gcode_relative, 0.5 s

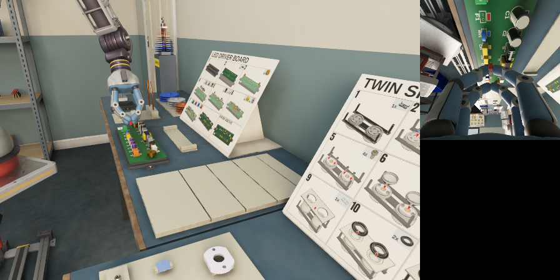R 628 -184 90, -35 -36 -86, 70 -71 1, 2, tips 18 -8 146, 18 11 147, -18 6 145, -18 -5 145. Base. Camera -45 -692 339, 87 32 -37, 35 -94 0

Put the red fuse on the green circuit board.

G91 G1 X30.1 Y43.2 Z-32.7 A0.0 B0.0 C0.0 S0.0
M100 (thumb) 0.0 -6.1 3.4
M100 (index) 1.0 9.4 6.3
M100 (middle) 0.0 8.5 5.5
M100 (ring) 0.0 -8.6 6.1
